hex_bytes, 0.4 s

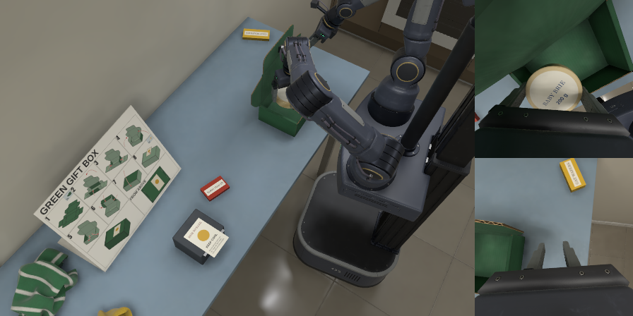R 286 1157 1256, -41 90 16, 38 0 93, 36. L 184 1164 994, 0 100 0, 95 0 31, 101. Base. Camera 1284, 0 85 53, 100 0 0

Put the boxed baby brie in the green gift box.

800800800800800800AC98098008F77DB80F7FF284800800800
